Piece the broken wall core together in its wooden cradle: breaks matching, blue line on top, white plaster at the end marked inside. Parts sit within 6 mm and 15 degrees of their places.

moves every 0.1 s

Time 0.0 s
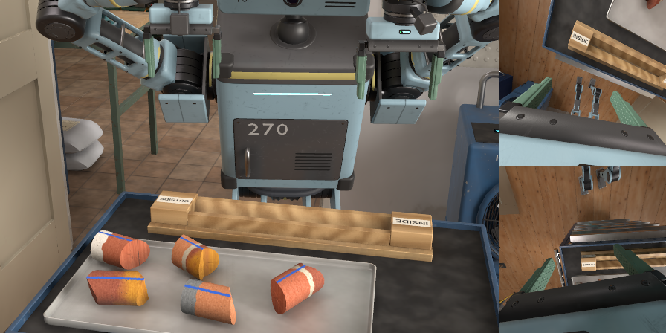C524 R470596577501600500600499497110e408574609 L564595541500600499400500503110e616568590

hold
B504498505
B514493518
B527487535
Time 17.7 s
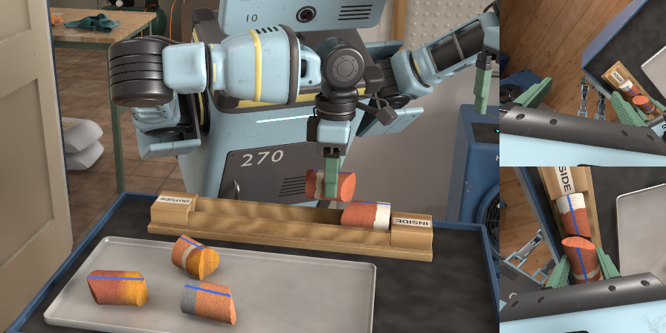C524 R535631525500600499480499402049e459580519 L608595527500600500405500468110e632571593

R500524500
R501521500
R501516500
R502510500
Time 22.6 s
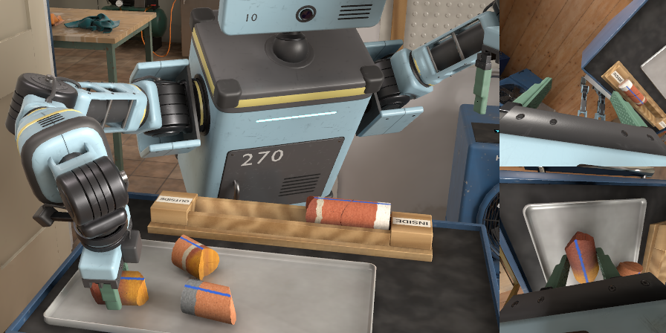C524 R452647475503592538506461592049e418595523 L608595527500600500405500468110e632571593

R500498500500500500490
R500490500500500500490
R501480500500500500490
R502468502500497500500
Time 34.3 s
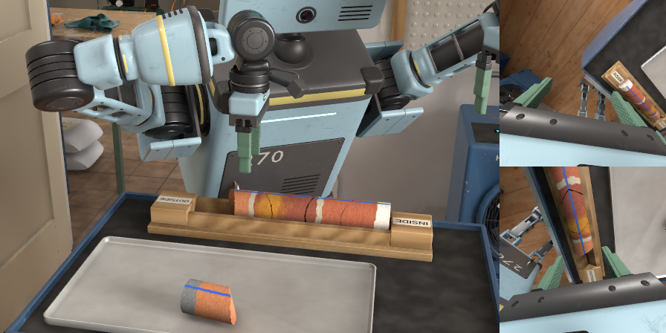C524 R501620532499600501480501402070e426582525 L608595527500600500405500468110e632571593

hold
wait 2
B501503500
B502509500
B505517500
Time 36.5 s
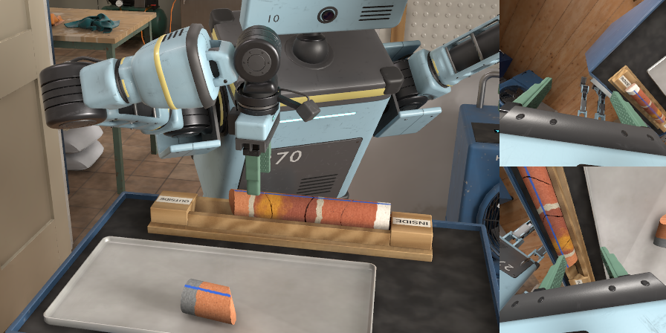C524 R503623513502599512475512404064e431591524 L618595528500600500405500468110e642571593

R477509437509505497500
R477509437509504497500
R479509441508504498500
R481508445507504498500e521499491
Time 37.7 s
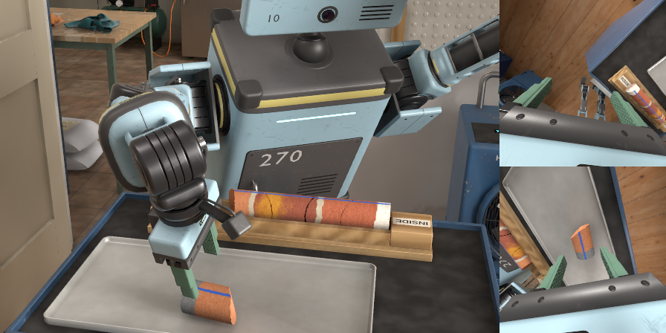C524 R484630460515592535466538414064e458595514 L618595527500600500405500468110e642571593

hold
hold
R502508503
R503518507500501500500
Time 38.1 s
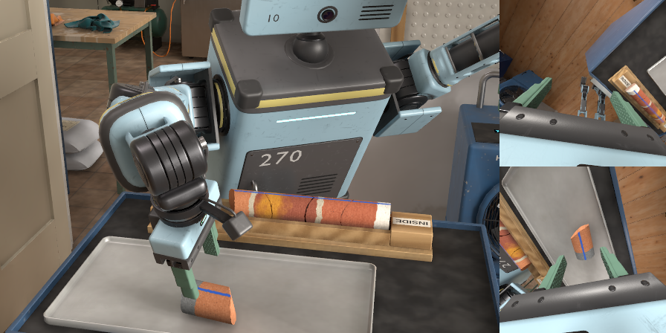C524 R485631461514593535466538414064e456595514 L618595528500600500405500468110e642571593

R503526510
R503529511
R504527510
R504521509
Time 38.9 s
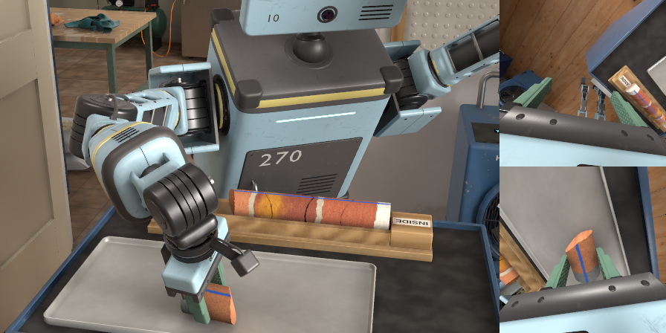C524 R487647467514593535465538414049e444600515 L618595528500600500405500468110e642571593

R500500500500500500490
R500499500500500500490
R500491500500500500490
R500480500
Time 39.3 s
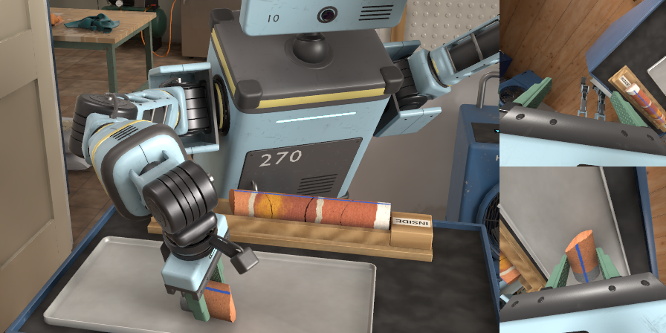C524 R487645466515592535465538414049e444600515 L618595527500600500405500468110e642571593

R500467503499499500500e503483504
R500459509e499479507
R500459522497498501500e483477515
R499467536494498502500
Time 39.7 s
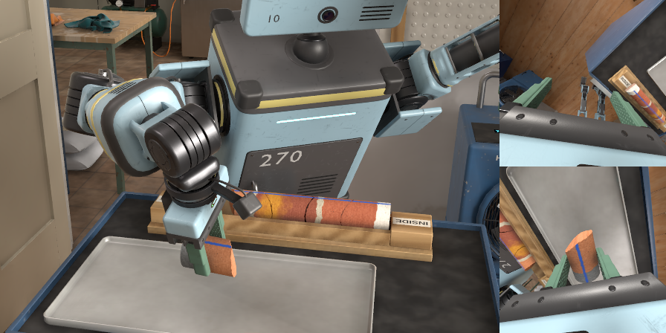C524 R487629473513594532467534412049e441592519 L618595527500600500405500468110e642571593

R497481545493497502500
R498492547494496502500
R499499550494496502500
R499500555492496503500
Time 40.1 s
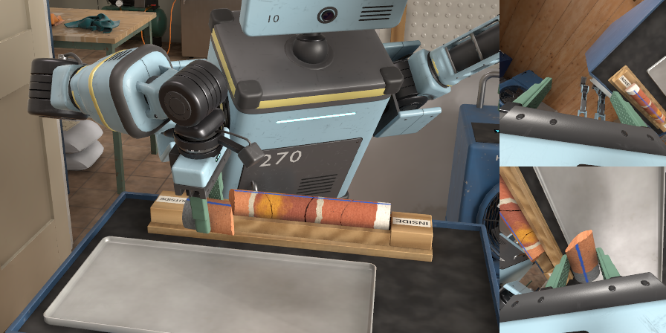C524 R486626494508597522471523407049e425588528 L618595527500600500405500468110e642571593

R499500561491496503500e468508520
R499500564491496502500e473513516
R498502563491496502500e479514512
R498503560492496502500e486510509
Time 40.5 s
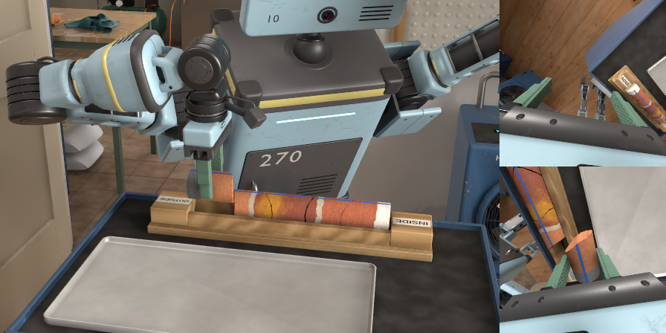C524 R485627521503600507476508403049e413593535 L618595528500600500405500468110e642571593

R499503552493496502500e491507505
R499502536496497501500
R500501522498498501500
R500500510
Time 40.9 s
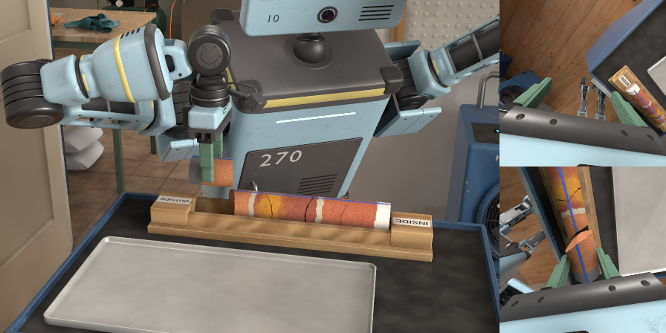C524 R484628535500600501480501402049e410594537 L618595528500600500405500468110e642571593

hold
hold
R500503500
R500508500
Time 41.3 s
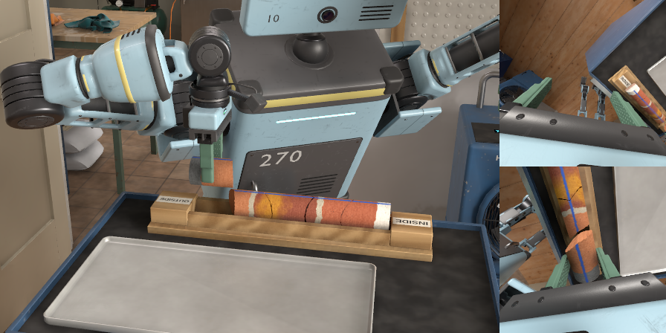C524 R484629535500600501480501402049e410594537 L618595528500600500405500468110e642571593

R500516500
R500522500
R500523500
R501521500
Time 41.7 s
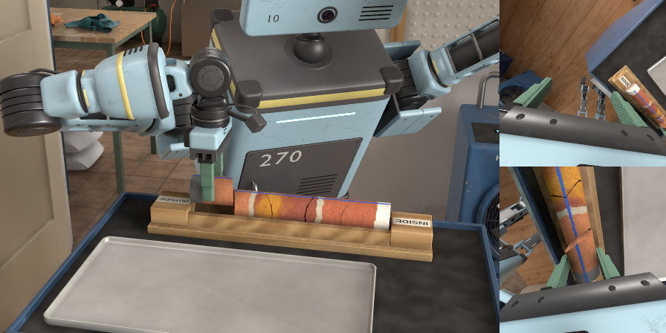C524 R484638535500600501480501402049e409598537 L618595527500600500405500468110e642571593

R501516500
R502510500
R501505500
R501502500500500499521
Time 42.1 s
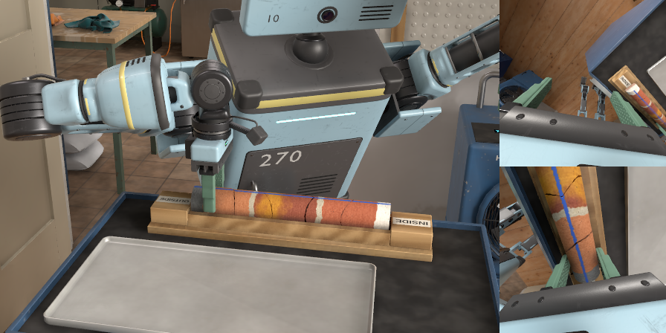C524 R485643535500600501479501402050e409600536 L618595528500600500405500468110e642571593

R500501500
hold
hold
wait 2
R500489500
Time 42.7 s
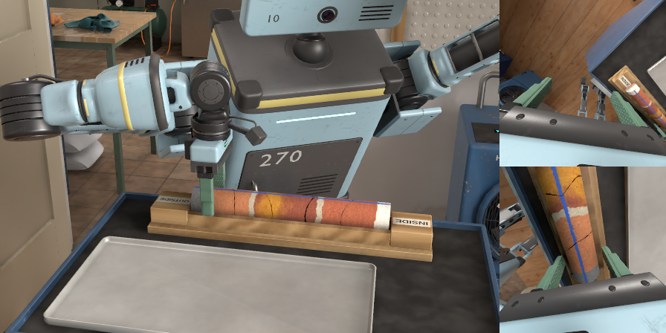C524 R485643535501600501479501402070e409601536 L618595528500600500405500468110e642571593

R500477501e503488502
R498464502e503483504
R494456506500500501515
R485456517e496491508
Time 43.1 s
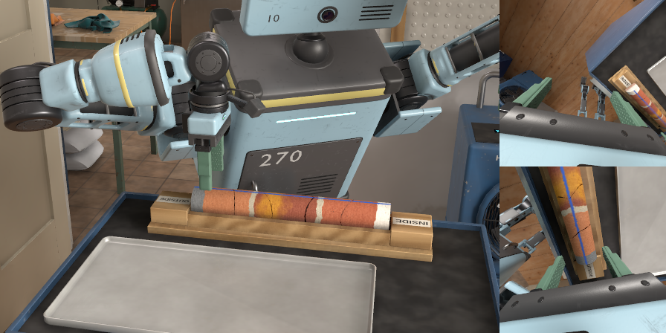C524 R484628537501600501480501402078e409594538 L618595528500600500405500468110e642571593

R475463527e489502511
R467478535e481511517
R464493537e477517521
R472500530e480516518
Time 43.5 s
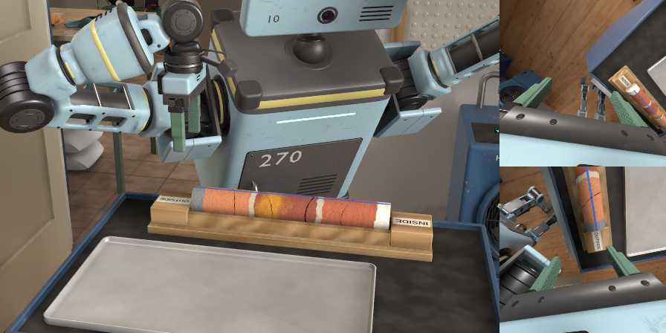C524 R471618550501600501480501402085e402598545 L618595528500600500405500468110e642572593

R483501519e489510511
R492501508e494506505
Re499502501
R500500500
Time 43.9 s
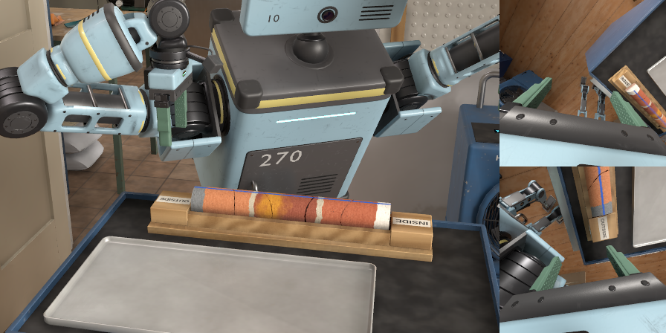C524 R466618555501600501480501402085e399601548 L618595528500600500405500468110e642571593

hold
hold
hold
hold
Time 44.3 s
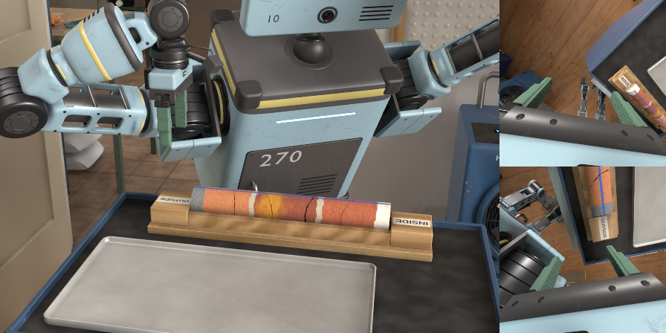C524 R466618555500600501480501402085e399601548 L618595528500600500405500468110e642571593

hold
hold
hold
hold
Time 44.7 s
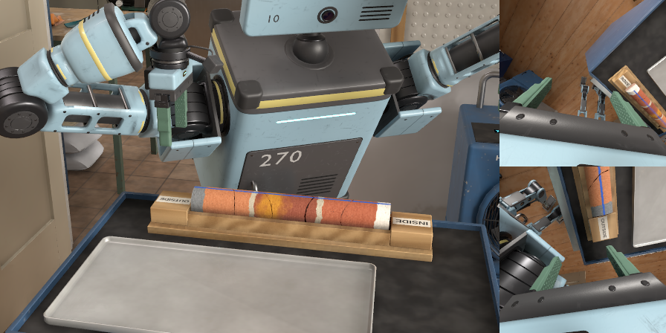C524 R466618555500600501480501402085e399601548 L618595528500600500405500468110e642571593

done
